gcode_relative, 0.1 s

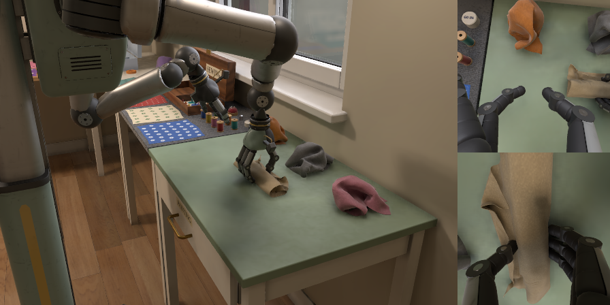R 510 4 779, -1 1 -100, -100 0 1, 46, tips 0 -34 145, 23 30 147, 0 30 147, -23 30 147. L 495 230 891, 50 0 -87, 0 -100 0, 26, tips 0 23 145, 23 -103 129, 0 -21 147, -23 -102 129. Base. Camera -33 -996 1327, 38 84 -39, 91 -41 -1

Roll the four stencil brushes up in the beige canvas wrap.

T1 G91 G1 X1.1 Y0.6 Z0.1 A0.0 B0.0 C0.0 S31.5
T1 M100 (index) 0.0 -1.7 0.3
T1 M100 (middle) 0.0 -2.6 0.3
T1 M100 (ring) 0.0 -1.7 0.4
T2 G91 G1 X0.0 Y0.0 Z0.0 A0.0 B0.0 C0.0 S26.3
